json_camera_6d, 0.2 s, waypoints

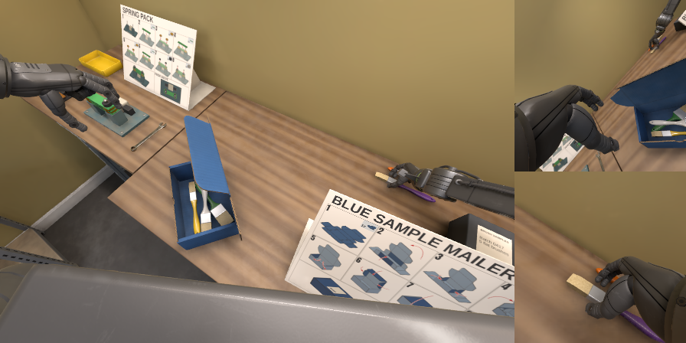R 458 28 710, -21 41 89, 51 -72 46, 38, tips 13 14 104, 20 64 106, 5 64 104, -8 34 55, -18 33 50. L -298 -108 392, 13 43 90, -70 68 -22, 60, tips 12 -3 105, 20 -75 106, 5 -76 106, -8 -34 55, -18 -33 50. Base. Head 6 57. Camera 627, 0 -54 -84
{"right": {"position": [0.458, 0.028, 0.710], "rotation": [-0.830, -0.554, 0.060, 0.515, -0.722, 0.462], "gripper": 0.038, "thumb": [0.013, 0.014, 0.104], "index": [0.020, 0.064, 0.106], "middle": [0.005, 0.064, 0.104], "ring": [-0.008, 0.034, 0.055], "little": [-0.018, 0.033, 0.050]}, "left": {"position": [-0.298, -0.108, 0.392], "rotation": [0.702, 0.599, -0.385, -0.700, 0.678, -0.223], "gripper": 0.060, "thumb": [0.012, -0.003, 0.105], "index": [0.020, -0.075, 0.106], "middle": [0.005, -0.076, 0.106], "ring": [-0.008, -0.034, 0.055], "little": [-0.018, -0.033, 0.050]}, "base": [0.000, 0.000, 0.000], "head": [0.101, 1.001]}

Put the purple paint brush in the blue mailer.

{"right": {"position": [0.458, 0.030, 0.712], "rotation": [-0.830, -0.555, 0.062, 0.517, -0.720, 0.463], "gripper": 0.038, "thumb": [0.012, 0.016, 0.104], "index": [0.020, 0.063, 0.106], "middle": [0.005, 0.064, 0.105], "ring": [-0.008, 0.034, 0.055], "little": [-0.017, 0.033, 0.050]}, "left": {"position": [-0.297, -0.109, 0.393], "rotation": [0.697, 0.606, -0.384, -0.707, 0.670, -0.226], "gripper": 0.060, "thumb": [0.012, -0.003, 0.105], "index": [0.020, -0.076, 0.106], "middle": [0.005, -0.076, 0.106], "ring": [-0.008, -0.034, 0.054], "little": [-0.018, -0.033, 0.048]}, "base": [0.000, 0.000, 0.000], "head": [0.101, 1.001]}
